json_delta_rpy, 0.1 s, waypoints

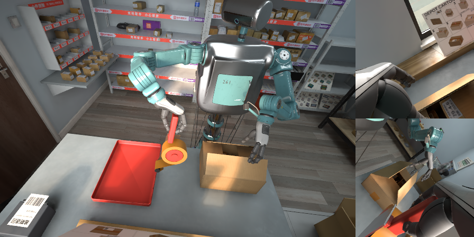R 511 -334 356, 19 -1 -98, 2 100 0, 17, tips 16 32 124, 20 63 125, 4 65 125. L 505 1 244, 3 -27 -96, -100 2 -4, 96, tips 15 9 124, 21 -102 125, 4 -103 126. Base. Camera 958 -335 797, -75 3 -66, -2 100 6

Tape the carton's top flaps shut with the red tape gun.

{"right": {"position": {"x": -0.1, "y": -2.2, "z": 0.7}, "rotation": {"roll": 0.2, "pitch": -0.1, "yaw": 0.0}, "grip": 0.02, "thumb": {"thumb_x": 0.4, "thumb_y": 18.9, "thumb_z": -6.9}, "index": {"index_x": -0.4, "index_y": -12.8, "index_z": -4.2}, "middle": {"middle_x": 0.2, "middle_y": -7.3, "middle_z": -2.9}}, "left": {"position": {"x": 0.0, "y": -2.1, "z": -0.2}, "rotation": {"roll": 0.0, "pitch": 0.5, "yaw": -0.4}, "grip": 0.99, "thumb": {"thumb_x": -0.5, "thumb_y": 0.6, "thumb_z": -0.4}, "index": {"index_x": -0.1, "index_y": 0.0, "index_z": 0.1}, "middle": {"middle_x": 0.1, "middle_y": 0.2, "middle_z": 0.0}}, "base": {"forward": -0.4, "left": 17.8, "turn_left": 0.4}}
